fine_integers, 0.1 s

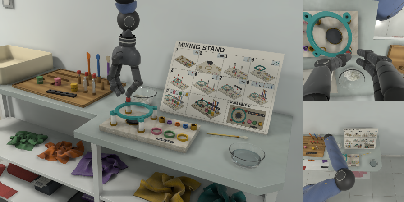R 753 -301 108, -3 5 -100, -34 94 6, 13, tips 0 -17 175, 15 18 178, -15 19 178. Base. Camera 134 -1137 518, 62 68 -40, 75 -66 3
75333,-30135,10793,5370,-30764,-856,1343,0,-1723,17515,1517,1837,17769,-1517,1904,17831,0,0,0

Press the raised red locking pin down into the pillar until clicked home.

75264,-30065,9977,5386,-30723,-1046,2272,0,-2732,17927,1517,1993,17817,-1517,2060,17829,1,4,0
